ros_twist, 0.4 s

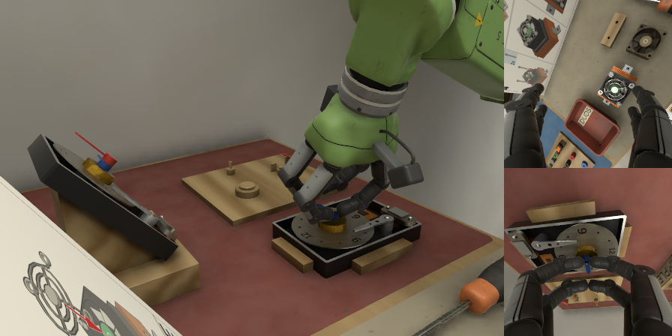R 479 -445 42, -16 -36 -92, 89 -45 2, 7, tips 18 -13 131, 18 10 131, -18 8 130, -18 -8 130. L 610 -56 148, 40 -19 -90, -92 -10 -38, 126, tips 18 74 147, 18 -74 147, -18 -74 147, -18 74 147. Camera 887 -235 273, -74 -57 -37, -60 80 -3

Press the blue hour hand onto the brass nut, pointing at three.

right_twist: {linear: {x: 0.000, y: -0.002, z: -0.016}, angular: {x: 0.00, y: 0.00, z: 0.00}}
right_gripper: {position: 0.000}
right_thumb: {thumb_x: 0.000, thumb_y: 0.045, thumb_z: -0.033}
right_index: {index_x: 0.000, index_y: -0.060, index_z: -0.053}
right_middle: {middle_x: 0.000, middle_y: -0.061, middle_z: -0.051}
right_ring: {ring_x: 0.000, ring_y: 0.061, ring_z: -0.051}
left_twist: {linear: {x: 0.000, y: 0.000, z: 0.000}, angular: {x: 0.00, y: 0.00, z: 0.00}}
left_gripper: {position: 0.126}
left_thumb: {thumb_x: 0.000, thumb_y: 0.000, thumb_z: 0.000}
left_index: {index_x: 0.000, index_y: 0.000, index_z: 0.000}
left_middle: {middle_x: 0.000, middle_y: 0.000, middle_z: 0.000}
left_ring: {ring_x: 0.000, ring_y: 0.000, ring_z: 0.000}
